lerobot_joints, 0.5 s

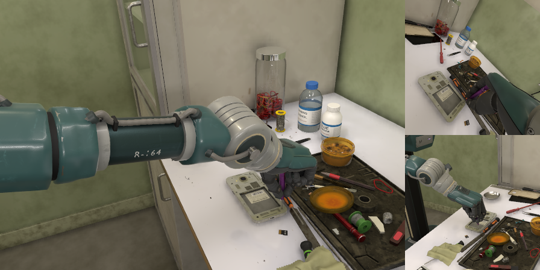R joints 92 61 -109 75 109 -31 -16, 659 -342 58, 11 8 -99, 93 34 13, 0, tips 15 41 124, 25 56 126, 6 53 125, -10 41 62, -21 40 56. Torso joints 586. Camera 398 -757 447, 26 83 -49, 94 -33 -8
{"j1.pos": 92.0, "j2.pos": 61.2, "j3.pos": -108.8, "j4.pos": 74.9, "j5.pos": 109.5, "j6.pos": -30.5, "j7.pos": -16.1, "grip.pos": 0, "thumb_x.pos": 14.7, "thumb_y.pos": 41.5, "thumb_z.pos": 124.0, "index_x.pos": 24.5, "index_y.pos": 55.7, "index_z.pos": 126.5, "middle_x.pos": 6.2, "middle_y.pos": 53.1, "middle_z.pos": 124.5, "ring_x.pos": -9.7, "ring_y.pos": 40.9, "ring_z.pos": 61.7, "little_x.pos": -21.5, "little_y.pos": 40.1, "little_z.pos": 55.5, "t1.pos": 586.0}

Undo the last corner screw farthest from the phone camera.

{"j1.pos": 78.2, "j2.pos": 48.1, "j3.pos": -83.6, "j4.pos": 42.0, "j5.pos": 129.6, "j6.pos": -67.9, "j7.pos": -74.3, "grip.pos": 0, "thumb_x.pos": 15.2, "thumb_y.pos": 45.0, "thumb_z.pos": 122.9, "index_x.pos": 23.2, "index_y.pos": 51.0, "index_z.pos": 124.5, "middle_x.pos": 6.4, "middle_y.pos": 53.8, "middle_z.pos": 125.0, "ring_x.pos": -9.7, "ring_y.pos": 41.0, "ring_z.pos": 61.7, "little_x.pos": -21.2, "little_y.pos": 40.1, "little_z.pos": 55.5, "t1.pos": 586.7}
